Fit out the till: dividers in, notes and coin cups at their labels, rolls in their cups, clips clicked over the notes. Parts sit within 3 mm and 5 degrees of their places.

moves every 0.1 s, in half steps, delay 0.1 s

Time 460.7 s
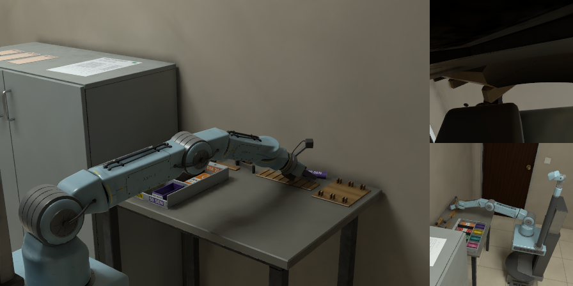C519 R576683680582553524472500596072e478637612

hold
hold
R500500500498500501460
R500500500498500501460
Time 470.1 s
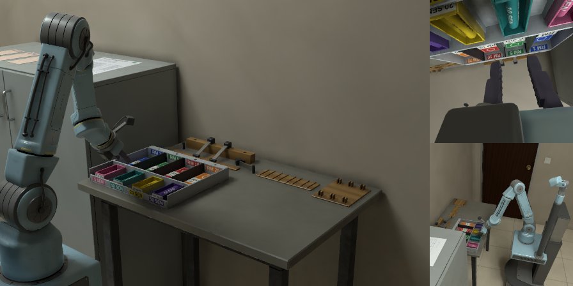C519 R427660665542575551423499564029e407553593

R510490492502514512500
R515492490505520518500
R518494488507524521500
R517496486508528523500
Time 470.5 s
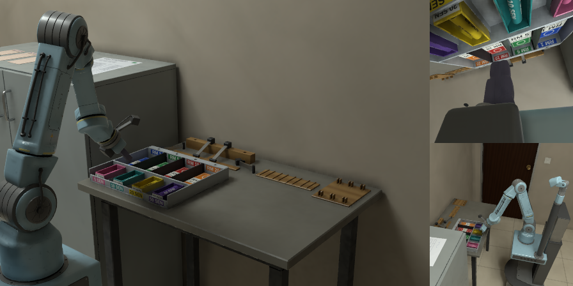C519 R430658662539579548436485575000e407552590

R517496486505530522500
R517498486505528522500
R517498486505528522500
R519500485505530522500
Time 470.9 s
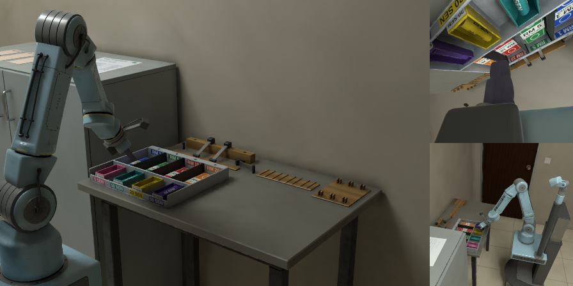C519 R434658660535582544454474585000e407551587

R517500486505530522500
R519500485504530520500
R519500485504530520500
R517500486504530520500
